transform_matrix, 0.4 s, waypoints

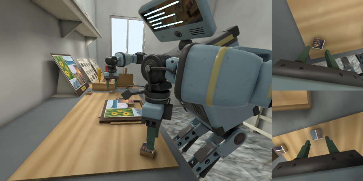R 536 -324 62, 0 0 -100, -100 5 0, 51. L 384 341 62, 0 0 -100, -48 -88 0, 51. Base. Camera 488 651 291, -15 -96 -25, -99 14 4
right matrix: -0.047 -0.999 -0.002 0.536 -0.999 0.047 0.005 -0.324 -0.005 0.002 -1.000 0.062; gripper: 0.051
left matrix: 0.878 -0.479 0.000 0.384 -0.479 -0.878 -0.001 0.341 0.001 0.001 -1.000 0.062; gripper: 0.051
base: 0.000 0.000 0.000

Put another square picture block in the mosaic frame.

right matrix: -0.047 -0.999 -0.002 0.536 -0.999 0.047 0.005 -0.338 -0.005 0.002 -1.000 0.033
left matrix: 0.878 -0.479 0.001 0.385 -0.479 -0.878 -0.001 0.341 0.001 0.000 -1.000 0.062
